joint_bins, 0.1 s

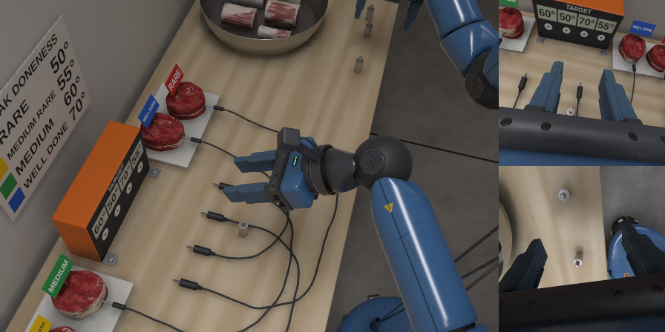R joints 46 8 107 1 -109 -144, 371 -513 102, 9 -7 -99, -99 -15 -8, 94. L joints -48 -11 120 -48 -72 -125, 457 32 166, 86 11 -50, 13 -99 0, 46. Torso joints 791. Base. Camera 259 463 848, 23 -54 -81, -92 -40 1

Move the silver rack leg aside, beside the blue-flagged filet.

128 128 128 128 128 128 255 129 127 121 133 132 131 102 128 128 128 128
